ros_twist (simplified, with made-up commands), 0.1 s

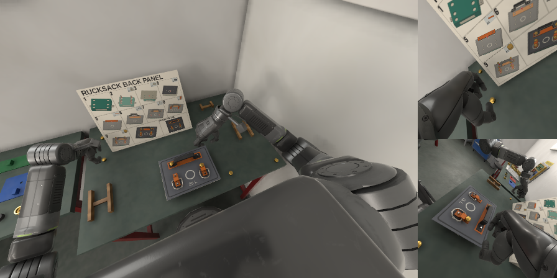R 362 -148 957, 0 0 -100, 2 100 0, 15, tips 17 26 106, 17 68 108, 6 43 74, -10 40 66, -22 39 60. L 525 306 905, 0 -1 -100, -100 -1 0, 17, tips 17 -24 107, 17 -69 108, 6 -44 74, -10 -40 66, -22 -39 60. Base. Head -23 55. Camera 58 -28 1465, 53 -22 -82, -39 -92 0

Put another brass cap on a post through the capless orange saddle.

right_twist: {linear: {x: 0.000, y: 0.000, z: 0.000}, angular: {x: 0.00, y: 0.00, z: 0.00}}
right_gripper: {position: 0.015}
right_thumb: {thumb_x: 0.000, thumb_y: 0.000, thumb_z: 0.000}
right_index: {index_x: 0.000, index_y: 0.000, index_z: 0.000}
right_middle: {middle_x: 0.000, middle_y: 0.000, middle_z: 0.000}
right_ring: {ring_x: 0.000, ring_y: 0.000, ring_z: 0.000}
right_little: {little_x: 0.000, little_y: 0.000, little_z: 0.000}
left_twist: {linear: {x: 0.016, y: 0.031, z: -0.098}, angular: {x: -0.01, y: 0.01, z: 0.03}}
left_gripper: {position: 0.017}
left_thumb: {thumb_x: 0.000, thumb_y: 0.000, thumb_z: 0.000}
left_index: {index_x: 0.000, index_y: 0.000, index_z: 0.000}
left_middle: {middle_x: 0.000, middle_y: 0.000, middle_z: 0.000}
left_ring: {ring_x: 0.000, ring_y: 0.000, ring_z: 0.000}
left_little: {little_x: 0.000, little_y: 0.000, little_z: 0.000}
cmd_vel: {linear: {x: 0.000, y: 0.000}, angular: {z: 0.00}}
head: {pan: 0.00, tilt: 0.00}
